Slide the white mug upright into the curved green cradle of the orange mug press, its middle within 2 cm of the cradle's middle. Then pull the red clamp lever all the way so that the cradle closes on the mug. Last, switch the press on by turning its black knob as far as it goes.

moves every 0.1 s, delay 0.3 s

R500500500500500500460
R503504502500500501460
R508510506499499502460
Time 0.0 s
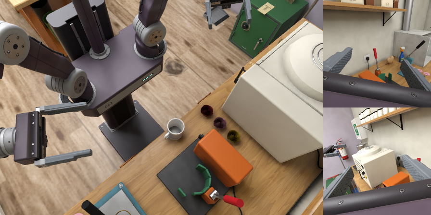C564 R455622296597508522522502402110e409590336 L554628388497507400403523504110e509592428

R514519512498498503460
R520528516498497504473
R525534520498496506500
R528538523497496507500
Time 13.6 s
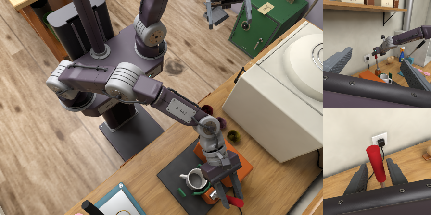C564 R556684255537558427413495452043e475628329 L555628388497507400403523504110e508592428

R498499501
hold
hold
R499500499500500500460
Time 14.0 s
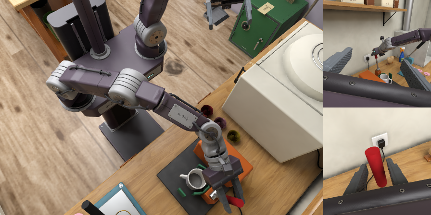C564 R557685254537557427413495452043e475629328 L554628388497507400403523505110e508592428

R498499500500500500460
R498499500500500500460
R499499501500500500474
hold
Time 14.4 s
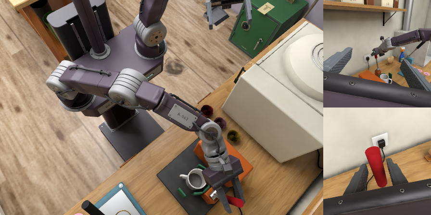C564 R557685253537557427412495452026e475629328 L555628388497507400403523505110e508592428

hold
R498498502498500498500
R494496506495500495500
R489495511491500492500
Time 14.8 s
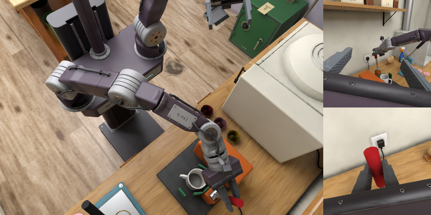C564 R557685253537558427412495452024e475629328 L554628388497507400403523505110e508592428

R484494516488500490500
R480495519487500489500
R477497522485501487500
R475500525483501485500
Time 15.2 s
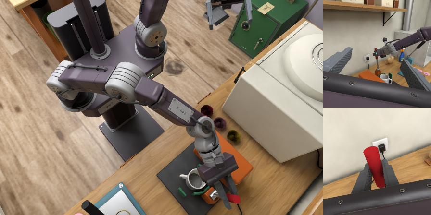C564 R554684257543543420412498452024e473623331 L555628388497507400403523505110e508592428

R475503526483500484500
R477506524483500484500
R480507521485501486500
R483508518488501488500
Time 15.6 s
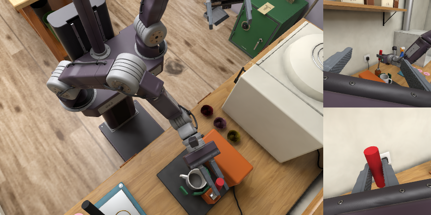C564 R545683267549510414413506451024e476624336 L555628388497507400403523505110e508592428

R487508514491500491500
R490507511493500493500
R492506508495500495500
R493505507496500496500
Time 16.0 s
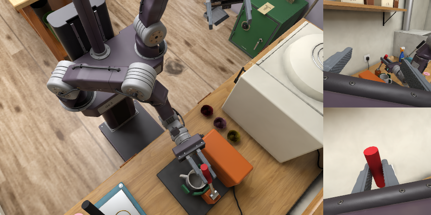C564 R538686274548482414415511449024e483639338 L554628388497507400403523505110e508592428

R495504504498500498500
hold
hold
R498499500500500500500
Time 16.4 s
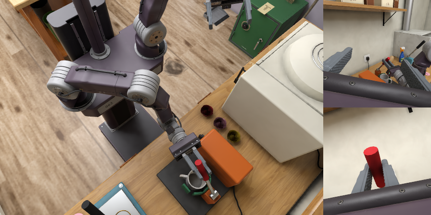C564 R536687277547473416415513449024e484645339 L555628388497507400403523505110e508592428

hold
hold
hold
R498499501500500500520
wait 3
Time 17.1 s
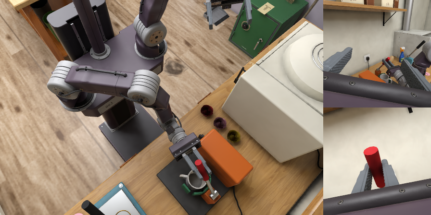C564 R536687277547473416415513449024e484645338 L555628388497507400403523505110e508592428

hold
R495502506502499501500
R490505515504498504500
R485507526507498507500
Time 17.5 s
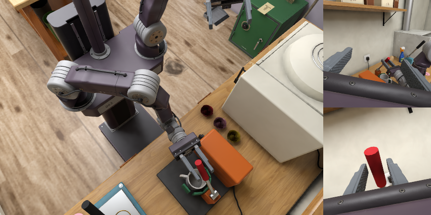C564 R536687277547473416415513448044e484645339 L554628388497507400403523505110e508592428

R481507535509497509500
R482512541511496511500
R486518544512496512500
R494526545512496513500
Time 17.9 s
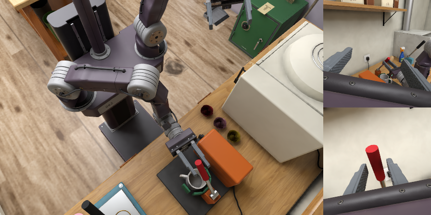C564 R533689283550481416416511447044e484640343 L555628388497507400403523505110e508592428

R502533544512496513500
R509537543512496513500
R512539542513495513500
R512539541513495512500
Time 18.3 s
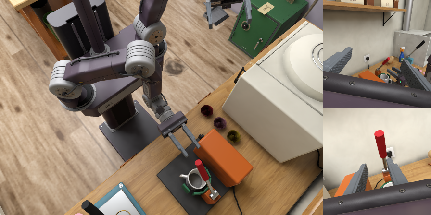C564 R528698304558507419418505442044e481631360 L554628389497507400403523505110e508592428

R512539541512495512500
R513539533510496511500
R515537523507496508500
R515532508
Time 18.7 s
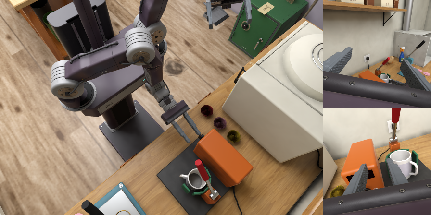C564 R534715321560530426422502438044e480632370 L554628389497507400403523505110e508592428

R513526495501498500500
R511520489499499499500
R509514489499499498500
R505508492
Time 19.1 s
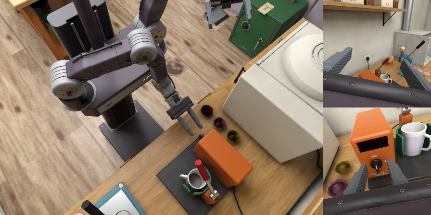C564 R540730329559541430424500435044e483642371 L554628389497507400403523504110e508592428

hold
hold
hold
R499499499500500500460
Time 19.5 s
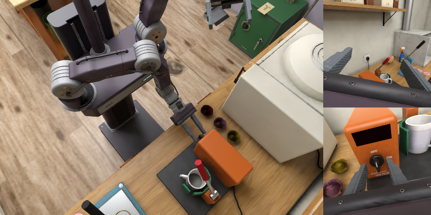C564 R544735326560539431424500435044e485647369 L554628388497507400403523504110e508592428

R499499499500500500460
R499499500500500500460
R499499500500500500460
R499499500500500500490
